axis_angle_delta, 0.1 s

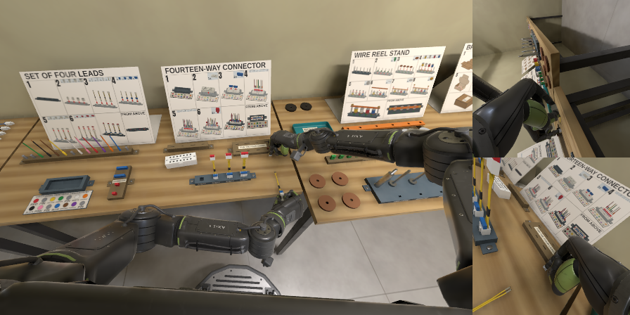R 586 -117 820, 8 24 -97, 69 69 23, 0, tips 21 44 80, 18 47 124, 6 44 75, -10 40 66, -23 38 60. L 383 -143 827, 84 7 -54, -10 99 -3, 2, tips 15 -34 124, 16 -59 126, 7 -44 70, -10 -41 62, -22 -40 56. Base. Head 3 53. Camera 97 2 1420, 60 3 -80, 5 -100 0

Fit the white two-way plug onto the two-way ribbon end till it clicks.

right position: 0.0 0.0 -0.2; rotation: -0.61 0.64 0.46 0.1; thumb: 0.0 0.0 0.0; index: 0.0 0.1 0.1; middle: 0.0 0.0 0.0; ring: 0.0 0.0 0.0; little: 0.0 0.0 0.0
left position: 0.0 0.0 0.0; gripper: 0.0; thumb: 0.1 -0.7 -0.2; index: 0.1 0.7 -0.2; middle: 0.0 0.0 -0.1; ring: 0.0 0.0 -0.1; little: 0.1 0.0 -0.1
base: 0.0 0.0 0.0
